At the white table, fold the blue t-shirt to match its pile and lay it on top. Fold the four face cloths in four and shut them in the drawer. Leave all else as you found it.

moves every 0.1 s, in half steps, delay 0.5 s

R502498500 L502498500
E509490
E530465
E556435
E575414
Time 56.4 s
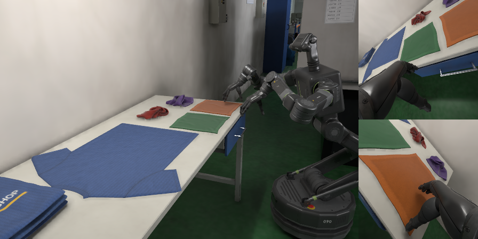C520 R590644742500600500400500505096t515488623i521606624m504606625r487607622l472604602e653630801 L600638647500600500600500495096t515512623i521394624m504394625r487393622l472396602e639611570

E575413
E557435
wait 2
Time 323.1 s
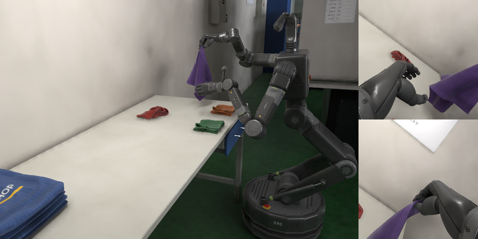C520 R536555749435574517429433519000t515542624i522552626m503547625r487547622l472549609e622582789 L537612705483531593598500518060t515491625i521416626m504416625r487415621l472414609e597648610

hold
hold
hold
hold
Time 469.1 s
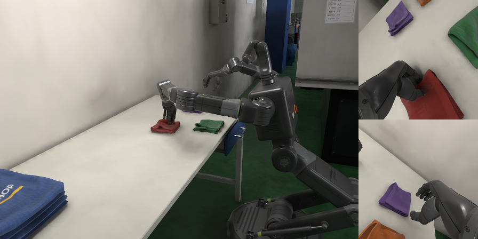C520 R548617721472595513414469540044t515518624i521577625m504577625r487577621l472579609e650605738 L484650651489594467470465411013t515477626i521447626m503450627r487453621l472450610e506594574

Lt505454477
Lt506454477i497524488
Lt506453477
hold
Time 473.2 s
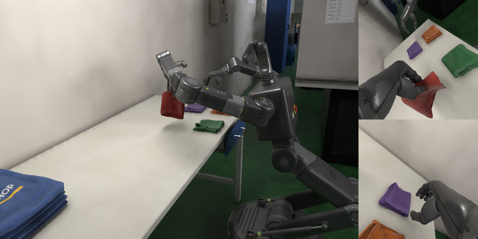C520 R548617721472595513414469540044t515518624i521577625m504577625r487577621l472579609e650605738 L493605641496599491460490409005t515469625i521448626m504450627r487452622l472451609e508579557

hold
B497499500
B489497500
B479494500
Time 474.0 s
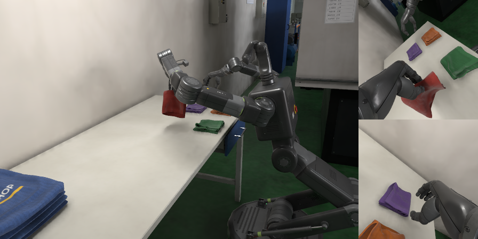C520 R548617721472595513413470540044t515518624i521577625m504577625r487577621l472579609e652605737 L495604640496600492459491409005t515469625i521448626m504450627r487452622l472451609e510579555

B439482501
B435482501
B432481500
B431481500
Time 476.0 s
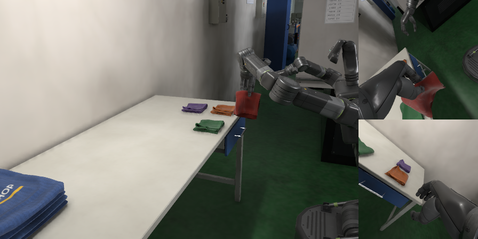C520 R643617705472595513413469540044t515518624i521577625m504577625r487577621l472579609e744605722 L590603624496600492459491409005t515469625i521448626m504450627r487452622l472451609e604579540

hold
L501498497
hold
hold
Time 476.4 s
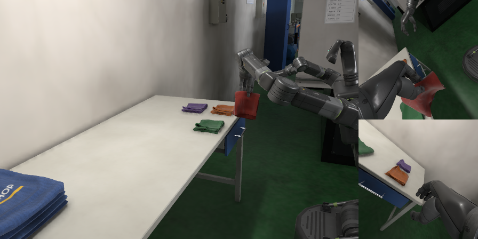C520 R642617705472595512413469540044t515518624i521577625m504577625r487577621l472579609e744605722 L589603624496600491459491409005t515469625i521448626m504450627r487452622l472451609e604579540

hold
hold
hold
hold
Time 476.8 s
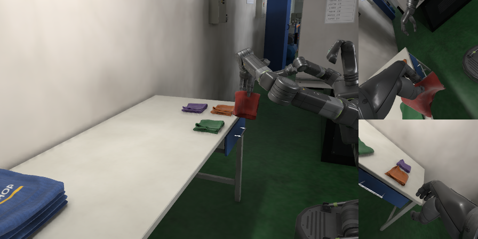C520 R642617705472595512413469540044t515518624i521577625m504577625r487577621l472579609e744605722 L589603624496600492459491409005t515469625i521448626m504450627r487452622l472451609e604579540

hold
hold
hold
hold
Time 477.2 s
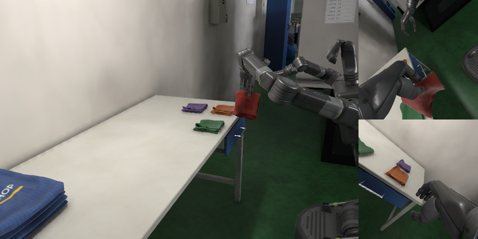C520 R642617705472595512413469540044t515518624i521577625m504577625r487577621l472579609e744605722 L589603624496600492459491409005t515469625i521448626m504450627r487452622l472451609e604579540

R490506489t500501500i500499500r500499500l500498500
R478520477t500505500i500496500m500496500r500495500l500495500
R463536464
R453546456501500502500i500496500m500496500r500496500
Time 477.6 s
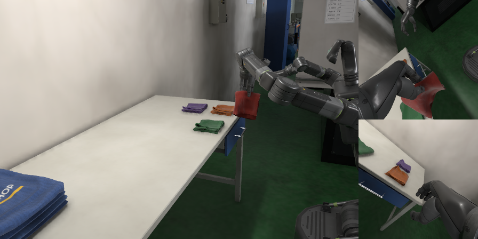C520 R642617705472595512413469540044t515518624i521577625m504577625r487577621l472579609e744605722 L589603624496600492459491409005t515469625i521448626m504450627r487452622l472451609e604579540

R449552453502500504500t500504500m500500501
R449556453503500505500t501516497i500492499m500497500
R452556454503500505500t500503500i500498500m500499500
R453558451503500505500t500496501i500501501
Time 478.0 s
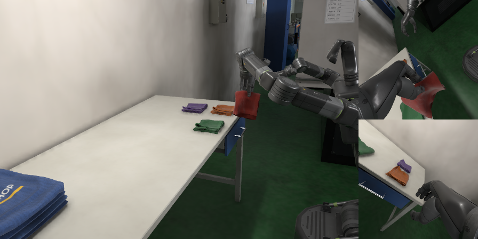C520 R640619704472595512413469540042t515519624i521575625m504576625r487576621l472577609e742606723 L589603624496600492459491409005t515469625i521448626m504450627r487452622l472451609e604579540

R456558452503500507500i500504501e435530493
R457560454506500508500
R461560454508500512500
R463564453508500516500
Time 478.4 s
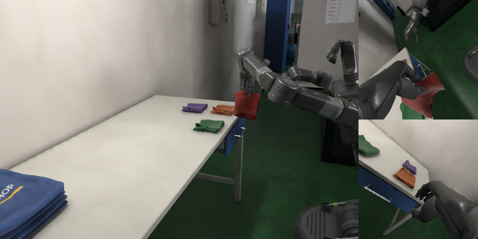C520 R630629695470595513414467539030t515526624i521570625m504573625r488572621l472574609e729610724 L589603624496600492459491409005t515469625i521448626m504450627r487452622l472451609e604579540

R465564452510500522500
R466562456512500525500
R471558461513500529500e469560475
R476556467513500529500
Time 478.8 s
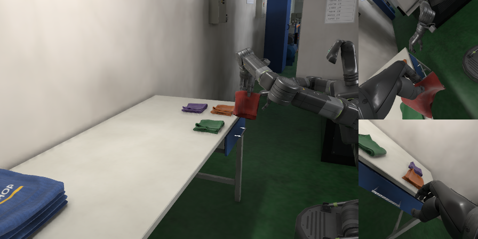C520 R620642686466593516416463538033t515523625i521571626m504572625r488572621l472574609e716616723 L589603624496600492459491409005t515469625i521448626m504450627r487452622l472451609e604579540

R479548474513500529500
R482546480512500530500
R483542486514500531500
R486536489513500529500
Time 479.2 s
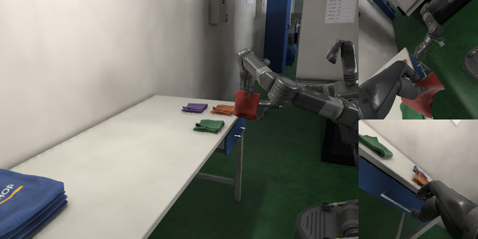C520 R612655677454586522422449536034t515523625i521571626m504572625r488572621l472574609e706628718 L589603624496600492459491409005t515469625i521448626m504450627r487452622l472451609e604579540

R492526493511500524500e494528483
R497516497508500516500
R497506499505500511500
hold
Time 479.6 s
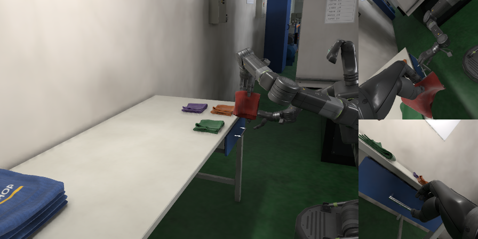C520 R607666671438573529434431530034t515523625i521571626m504572625r488572621l472574609e702640713 L589603624496600492459491409005t515469625i521448626m504450627r487452622l472451609e604579540

hold
hold
hold
hold
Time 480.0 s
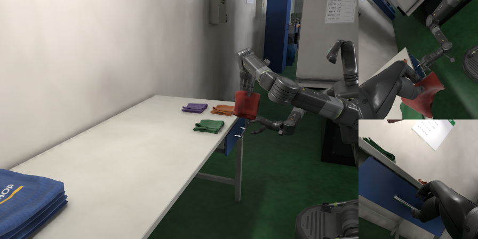C520 R604672670427559534446419524034t515523625i521571626m504572625r488572621l472574609e701647709 L589603624496600492459491409005t515469625i521448626m504450627r487452622l472451609e604579540

R501496502
hold
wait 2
R493504503
R485510507
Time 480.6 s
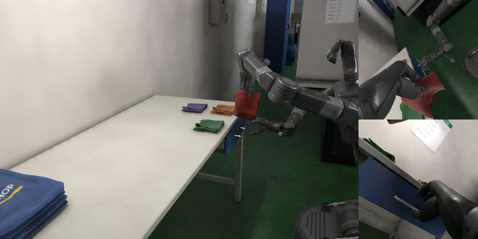C520 R604672670425557534448418524034t515523625i521571626m504572625r488572621l472574609e701648708 L589603624496600492459491409005t515469625i521448626m504450627r487452622l472451609e604579540

R480516509
R477516508
R477516508
R479514507
R490508507
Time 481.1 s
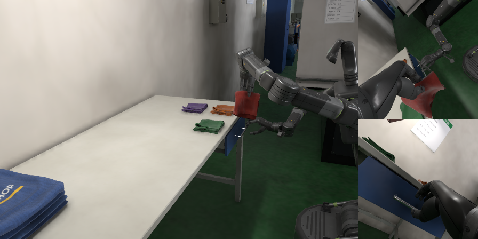C520 R603673671425557534448418524034t515523625i521571626m504572625r488572621l472574609e701647709 L589603624496600492459491409005t515469625i521448626m504450627r487452622l472451609e604579540

R496502502
hold
hold
hold
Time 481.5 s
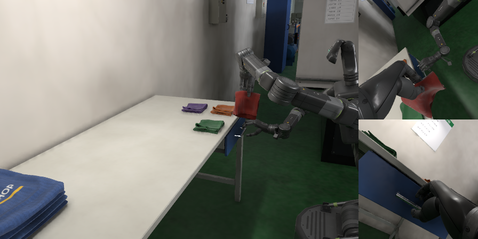C520 R598676673425557534448418524034t515523625i521571626m504572625r488572621l472574609e699649707 L589603624496600492459491409005t515469625i521448626m504450627r487452622l472451609e604579540

R498500501
R495502503
R493504503
R493504503
R493504503e491496500
R493504503
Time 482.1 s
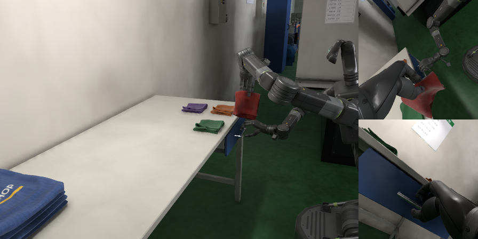C520 R597677674425557534448418524034t515523625i521571626m504572625r488572621l472574609e699649707 L589603624496600492459491409005t515469625i521448626m504450627r487452622l472451609e604579540

R492504502
R495502503
hold
hold
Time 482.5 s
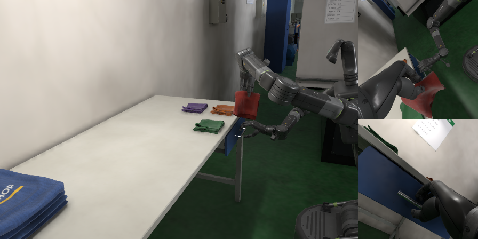C520 R595679674425557534448418524034t515523625i521571626m504572625r488572621l472574609e698649706 L589603624496600492459491409005t515469625i521448626m504450627r487452622l472451609e604579540

hold
Rt500506500i500494500m500496500r500496500l500495500
Rr500495500
Rt500506500i500494500m500495500l500495500
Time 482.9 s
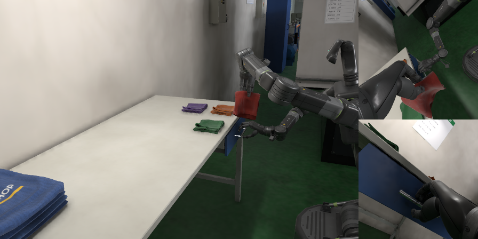C520 R594680675425557534448418524034t515523625i521571626m504572625r488572621l472574609e697649706 L589603624496600492459491409005t515469625i521448626m504450627r487452622l472451609e604579540

Rt500505500i500494500m500495500r500495500l500495500
Rt500504500i500494500m500495500r500495500l500495500
Rt500504500i500494500m500495500r500495500l500495500
Rt500505500i500493500m500495500r500495500l500495500
Rt500505500i500493500m500495500r500495500l500495500
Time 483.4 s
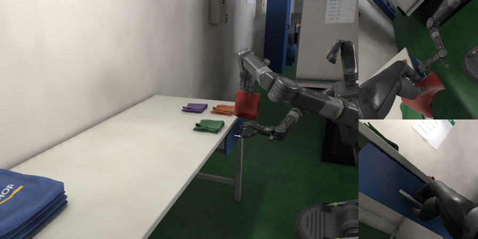C520 R594680675425557534448418524026t515527625i521567626m504569625r488569621l472570609e697649706 L589603624496600492459491409005t515469625i521448626m504450627r487452622l472451609e604579540

Rt500505500i500493500m500495500r500495500l500495500
Rt500505500i500494499m500495500r500495500l500495500
Rt500501500i500498499m500495500r500495500l500495500
Rm500495500r500499500l501495500
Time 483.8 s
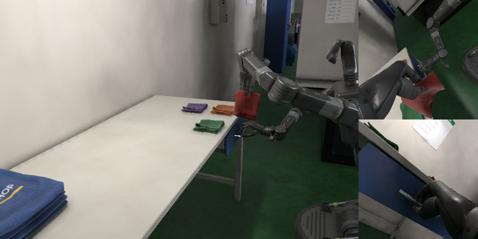C520 R594680675425557534448418524013t515533625i521559626m504562625r488562621l472564609e697649706 L589603624496600492459491409005t515469625i521448626m504450627r487452622l472451609e604579540

Rt500503499i500497499m500497500r500499500l501496500
Rt501517495i499490497m500498499r500497499
Rt503531486i499482493m500495496r501495498
Rt506542476i498475488m501491494r501493497l501497499
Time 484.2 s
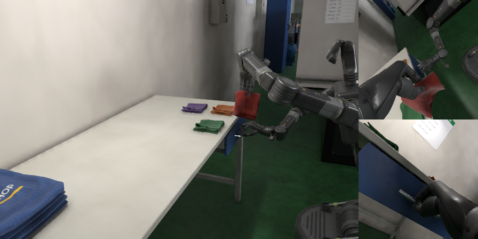C520 R594680675425557534448418524005t515536625i521555627m504557625r487557622l472558609e697649706 L589603624496600492459491409005t515469625i521448626m504450627r487452622l472451609e604579540

hold
Rl500496499
R503494497t505539478i496475487
hold
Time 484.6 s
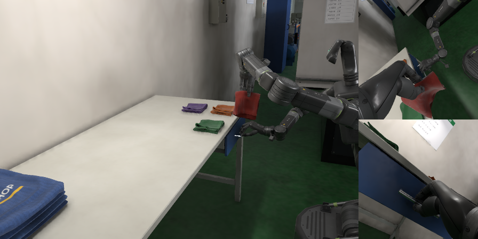C520 R594680675426557534448418524001t515537625i521554626m504553626r487556622l472555610e697649706 L589603624496600492459491409005t515469625i521448626m504450627r487452622l472451609e604579540

hold
Rl502495498
hold
hold
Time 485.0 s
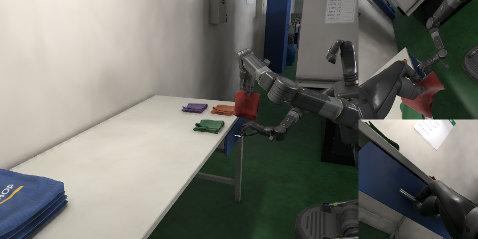C520 R593680676426557535447418523000t515541624i521553626m505552624r487555622l472555610e697649706 L589603624496600492459491409005t515469625i521448626m504450627r487452622l472451609e604579540

hold
hold
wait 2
Rm500494497r501494497
R505494496t506539477i497476488m500492496r501495498l501497499
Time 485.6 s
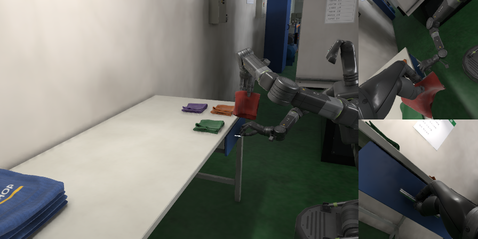C520 R593680676426557535447418523000t515540624i522552626m505552624r487555622l472555609e697649706 L589603624496600492459491409005t515469625i521448626m504450627r487452622l472451609e604579540

R508494494
R515494491
R524494489
R530494484
R537494481
R539494480
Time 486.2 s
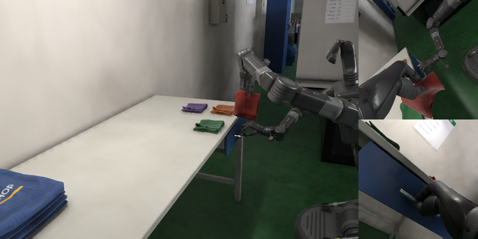C520 R593680676426557535447418523000t515540624i522553626m505552624r487555622l472555609e697649706 L589603624496600492459491409005t515469625i521448626m504450627r487452622l472451609e604579540

R544494480
R547494478
R549494477
R549494477
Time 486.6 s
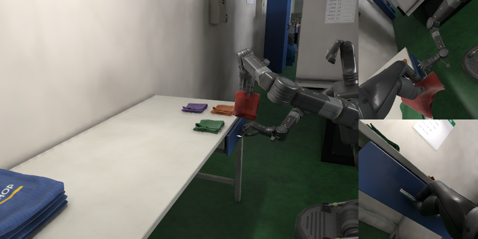C520 R596680674426557535447418523000t515541624i522553626m505552624r488555622l472556609e698650706 L589603624496600492459491409005t515469625i521448626m504450627r487452622l472451609e604579539

R549494477
R551494476
R551494476
R548494475
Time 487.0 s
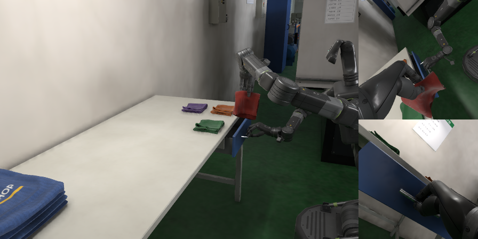C520 R605680670426557535447418523000t515541624i522553626m505551624r488555622l472556609e704652707 L589603624496600492459491409005t515469625i521448626m504450627r487452622l472451609e604579540

R551494476
R551494476
R551494476
R549494477
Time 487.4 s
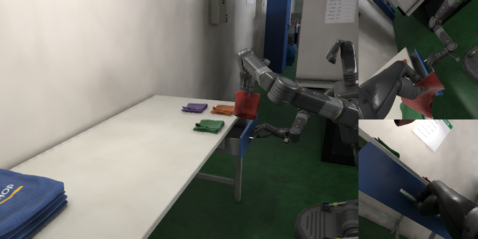C520 R613680666426557535447418523000t515541624i522553626m505551624r488555622l472556609e707654707 L589603624496600492459491409005t515469625i521448626m504450627r487452622l472451609e604579540

R549494477
R549494477
R549494477
R547494478
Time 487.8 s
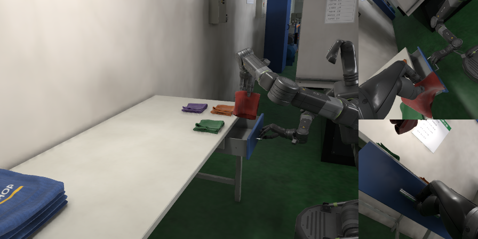C520 R622680662426557535447418523000t515541624i522553626m505551624r488555622l472556609e711656706 L589603624496600492459491409005t515469625i521448626m504450627r487452622l472451609e604579540

R540494481
R531494486
R518494492
hold
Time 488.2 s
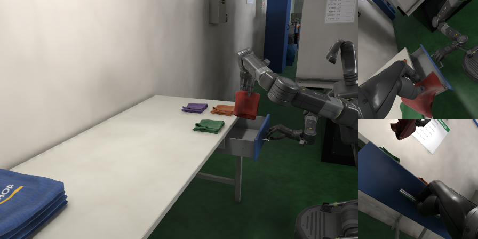C520 R631680658426557535447418523000t515541624i522553626m505551624r488555622l472556609e716659705 L589603624496600492459491409005t515469625i521448626m504450627r487452622l472451609e604579540

hold
hold
R502498499500500500500
hold
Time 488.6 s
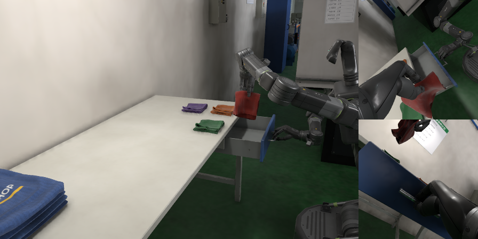C520 R639680655426557535448418523000t515541624i522553626m505551624r488555622l472556609e719661704 L589603624496600492459491409005t515469625i521448626m504450627r487452622l472451609e604579540

hold
hold
R502498499500500500500
hold
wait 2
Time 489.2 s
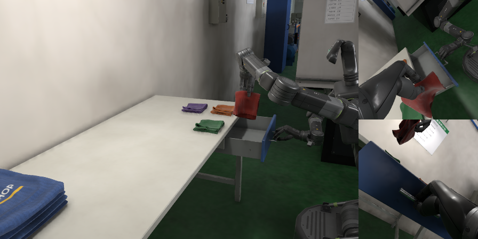C520 R639680654426557535447418522000t515541624i522553626m505551624r488555622l472556609e719661704 L589603624496600492459491409005t515469625i521448626m504450627r487452622l472451609e604579540

hold
R504494498496500502500t502523490i498486494m500496497r500497499l501498500 L497508493496500502500
R505492497495500503500t500502500i500499500m500499500r500499500l500499500 L493520485493500503500
Rt500499500i500501500m500501500r500501500l500501500 L492526482491500504500
R505494497497500503500t500499500i501501500m500501500r500502500l500502500 L492526484491502504500
R505494497t500500499i500501499m500502499r500502499l500502500 L492526484491502504500
R505494497498500501500t500500499i500502499m500502499r500503499l500503500 L492526482491500504500
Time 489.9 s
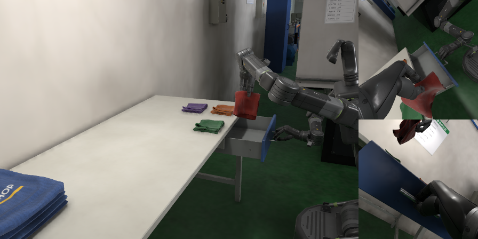C520 R639681655426557536447418522000t515541624i522553626m505551624r488555622l472556609e719661704 L589603624496600492459491409005t515469625i521448626m504450627r487452622l472451609e604579540

R504494498498500501500t500493499i500510499m500508499r500508500l501506499 L492524482490500507500
R504496498t500486499i500516498m499512499r501512499l500511500 L490526483490500507500
Rt500482499i499514500m499517500r500511500l500510500 L491526485491500504500
R504496498t500490500i499508500m499511501r500507500l500510500 L490528483491500504500e499500498
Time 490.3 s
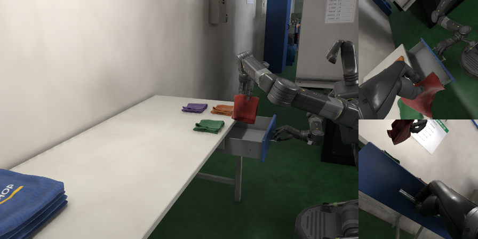C520 R639680654426558534448418524002t515537625i522555627m505553625r487556622l472557610e720661704 L587608621494599486459485410005t515469625i521448626m504450627r487452622l472451609e603580539

R513488494t500497501i499502501m500504501 L492532484489500505500
R526478490t500502501m500500501 L492536484487500506500
R544472486 L491552485485500507500
R556472492e528492507 L491564485482500508500
